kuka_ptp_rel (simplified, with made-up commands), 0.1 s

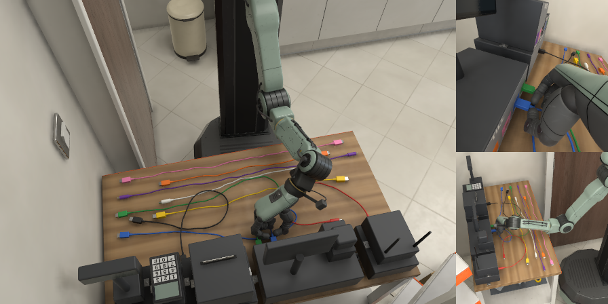R joints -10 30 85 -41 -94 94, 752 -29 18, 41 -1 -91, 5 -100 3, 0, tips 20 42 127, 24 71 130, 8 52 86, -13 49 76. Torso joints 573. Base. Camera 1149 -179 1108, -55 4 -84, 9 100 -2

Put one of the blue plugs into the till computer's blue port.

GRIP(10.1)
SET_thumb({thumb_x 0.7, thumb_y -2.6, thumb_z 0.5})
SET_middle({middle_x 0.0, middle_y 0.2, middle_z 2.1})
